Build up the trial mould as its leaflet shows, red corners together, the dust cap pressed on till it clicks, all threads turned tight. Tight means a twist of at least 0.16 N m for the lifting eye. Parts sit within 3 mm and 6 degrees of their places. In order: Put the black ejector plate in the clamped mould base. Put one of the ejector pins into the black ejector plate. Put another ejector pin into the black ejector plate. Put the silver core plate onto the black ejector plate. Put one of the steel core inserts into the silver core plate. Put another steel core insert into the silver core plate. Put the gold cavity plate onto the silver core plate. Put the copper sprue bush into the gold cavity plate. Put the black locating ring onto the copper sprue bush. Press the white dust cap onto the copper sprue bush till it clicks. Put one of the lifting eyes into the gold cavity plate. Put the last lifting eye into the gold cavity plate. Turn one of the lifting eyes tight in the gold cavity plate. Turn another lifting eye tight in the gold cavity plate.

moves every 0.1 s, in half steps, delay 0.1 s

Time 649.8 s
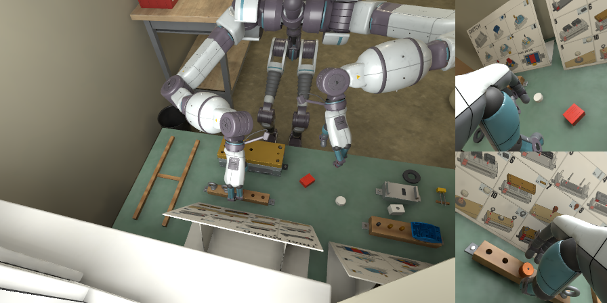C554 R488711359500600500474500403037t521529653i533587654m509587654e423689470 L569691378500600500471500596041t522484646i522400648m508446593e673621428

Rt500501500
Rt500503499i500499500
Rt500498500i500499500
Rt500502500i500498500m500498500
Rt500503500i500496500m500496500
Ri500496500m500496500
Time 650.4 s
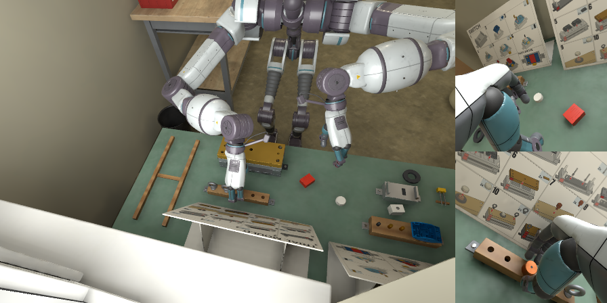C554 R488713359500600500475500403030t521533653i533584654m509584654e424690470 L569691378500600500471500596041t522484646i522400648m508446593e673621428

Rt500503500i500496500m500496500
Rt500503500i500496500m500496500
Ri500496500m500496500
Rt500499500i500501500m500501500
Rt500504499i500499499m500499499
Rt501509497i499496498m500496498
Rt501513497i499494499m500494498
Rt501511497i499494499
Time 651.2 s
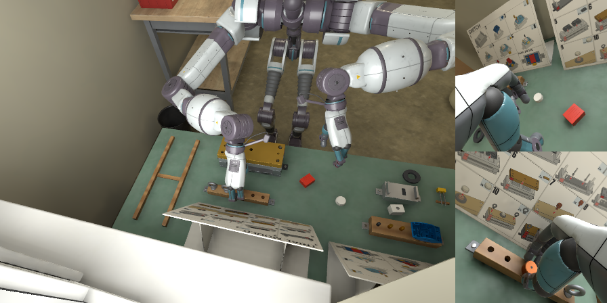C554 R488713359500600500475500403021t522538652i533579654m509579654e424690470 L569691378500600500471500596041t522484646i522400648m508446593e673621428

Rm500494498
Rt501511497i499494498
hold
hold
R498490501
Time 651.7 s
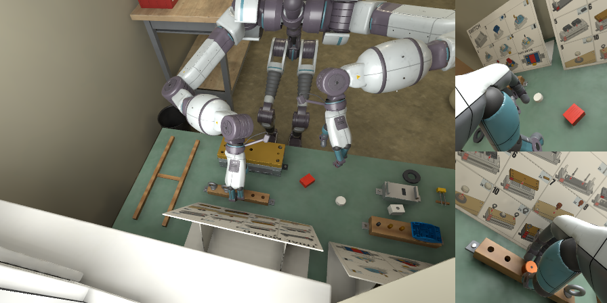C554 R488713359500600500475500403019t522539652i533578654m509579654e424690470 L569691378500600500471500596041t522484646i522400648m508446593e673621428

R498480501
R500468500
R501458502
R501436502e498466486
R501420504e498458483
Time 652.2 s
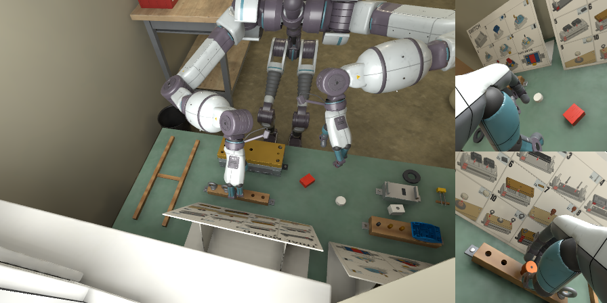C554 R488706359500600500475500403019t522539652i533578654m509579654e424688469 L569691378500600500471500596041t522484646i522400648m508446593e673621428

R505418515e497460487
R510430533e493470495
R519446558e487482506
R526462578e482492513
R530476593e480500520
